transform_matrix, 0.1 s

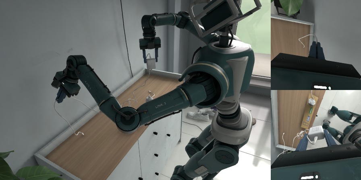R 392 6 405, -2 1 -100, -81 -59 1, 53. L 592 486 372, 53 25 -81, 85 -12 51, 3. Base. Camera -104 895 809, 49 -71 -50, -84 -53 -8
right matrix: 0.586 -0.810 -0.016 0.392 -0.810 -0.586 0.013 0.006 -0.020 0.005 -1.000 0.405; gripper: 0.053
left matrix: -0.031 0.849 0.528 0.592 0.960 -0.122 0.253 0.486 0.279 0.515 -0.811 0.372; gripper: 0.003
base: 0.000 0.000 0.000

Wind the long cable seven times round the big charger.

right matrix: 0.494 -0.869 -0.015 0.394 -0.869 -0.495 0.015 -0.001 -0.020 0.006 -1.000 0.407; gripper: 0.044
left matrix: -0.073 0.835 0.545 0.594 0.954 -0.100 0.282 0.523 0.290 0.541 -0.790 0.382; gripper: 0.004
